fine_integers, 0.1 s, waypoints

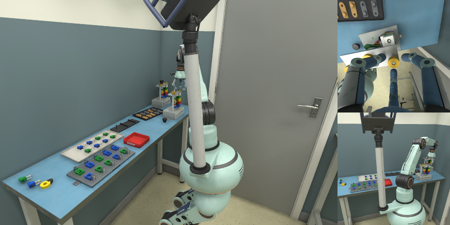R 307 -497 211, 0 0 -100, -68 -73 0, 41, tips 0 -29 147, 24 14 146, -24 14 146. Base. Camera -291 897 597, 41 -84 -36, -89 -45 3
30704,-49724,21071,-29210,11537,-28,4070,0,-2853,14658,2444,1424,14618,-2449,1406,14622,0,0,0

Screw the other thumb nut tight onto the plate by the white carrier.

30649,-49718,21089,-31404,177,-23,4070,0,-2888,14657,2483,1425,14618,-2534,1458,14632,14,-55,-8
